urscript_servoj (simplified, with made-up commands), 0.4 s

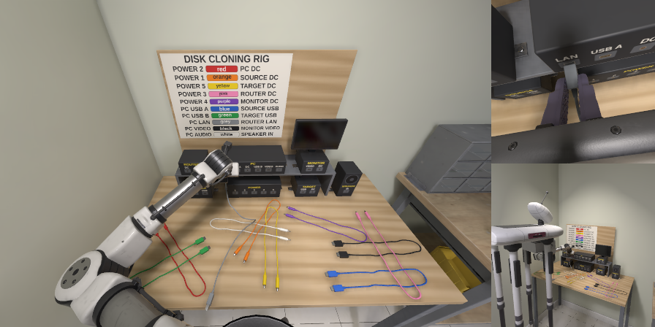R joints -77 76 81 115 -51 -75 -46, 801 185 185, 65 12 -75, 18 -98 0, 14. Torso joints 674. Base. Camera 254 14 679, 78 13 -61, 16 -99 0
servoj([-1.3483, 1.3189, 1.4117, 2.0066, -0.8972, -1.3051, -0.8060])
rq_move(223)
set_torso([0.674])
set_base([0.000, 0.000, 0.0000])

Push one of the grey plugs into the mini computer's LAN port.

servoj([-1.3229, 1.3167, 1.4086, 1.9621, -0.8865, -1.2838, -0.7929])
rq_move(255)
set_base([0.000, 0.000, -0.0001])
